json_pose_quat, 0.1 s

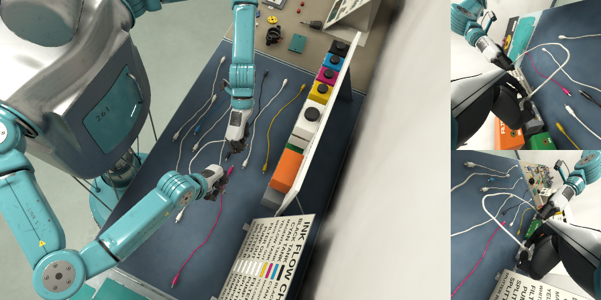R 471 -43 160, 42 -2 -91, 4 100 0, 1, tips 18 35 106, 18 57 108, 7 45 63. L 471 119 159, 42 1 -91, -2 100 0, 1, tips 18 -35 106, 19 -57 108, 7 -45 62. Base. Camera 571 -343 1088, -14 41 -90, 90 43 6
{"right": {"position": [0.471, -0.043, 0.160], "rotation": [0.213, 0.022, 0.977, -0.004], "gripper": 0.001, "thumb": [0.018, 0.035, 0.106], "index": [0.018, 0.057, 0.108], "middle": [0.007, 0.045, 0.063]}, "left": {"position": [0.471, 0.119, 0.159], "rotation": [0.216, -0.008, 0.976, 0.002], "gripper": 0.001, "thumb": [0.018, -0.035, 0.106], "index": [0.019, -0.057, 0.108], "middle": [0.007, -0.045, 0.062]}, "base": [0.000, 0.000, 0.000]}

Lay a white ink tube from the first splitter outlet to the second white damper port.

{"right": {"position": [0.471, -0.040, 0.160], "rotation": [0.213, 0.008, 0.977, -0.001], "gripper": 0.000, "thumb": [0.019, 0.042, 0.103], "index": [0.020, 0.049, 0.102], "middle": [0.007, 0.044, 0.063]}, "left": {"position": [0.472, 0.117, 0.160], "rotation": [0.216, 0.005, 0.976, -0.001], "gripper": 0.000, "thumb": [0.019, -0.043, 0.102], "index": [0.020, -0.049, 0.103]}}
